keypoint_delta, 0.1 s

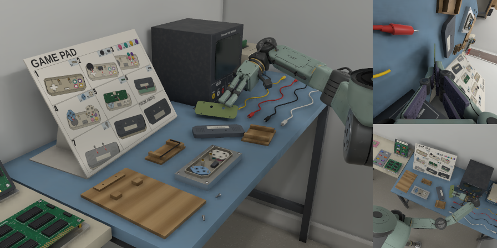R 131 439 1158, -60 52 -61, -15 -82 -56, 1. Base. Camera 487, 0 41 91, 100 0 0

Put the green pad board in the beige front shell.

R496465486522526512526538512 B500500500
